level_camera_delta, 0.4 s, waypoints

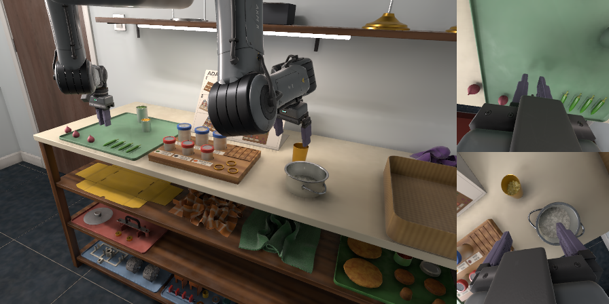R 213 331 819, 25 94 23, 66 1 -75, 94. L -530 435 1169, 0 100 0, 90 0 -43, 22. Base. Camera 1289, 1 43 90, 100 -3 0

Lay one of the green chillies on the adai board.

R502500498500500500500 L502501498500500500500 B477431500
